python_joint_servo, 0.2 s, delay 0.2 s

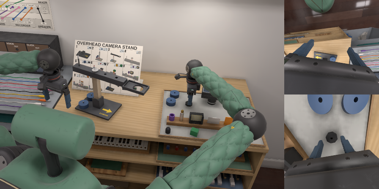R joints 106 30 -108 78 -74 84 -64, 928 -153 49, 0 -1 -100, 95 32 0, 57. L joints 139 73 -100 141 128 -102 71, 393 300 237, 0 0 -100, 0 100 0, 110. Torso joints 472. Base. Camera -276 -446 966, 72 36 -59, 45 -89 2
right.servo_j([1.859, 0.517, -1.887, 1.354, -1.297, 1.459, -1.114])
right.gripper.move(0.057)
left.servo_j([2.434, 1.270, -1.741, 2.469, 2.241, -1.773, 1.247])
left.gripper.move(0.110)
torso.move(0.472)
base.move(0.000, 0.000, 0.000)

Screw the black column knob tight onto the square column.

right.servo_j([1.833, 0.523, -1.890, 1.364, -1.316, 1.430, -1.114])
left.servo_j([2.434, 1.271, -1.740, 2.469, 2.241, -1.773, 1.247])
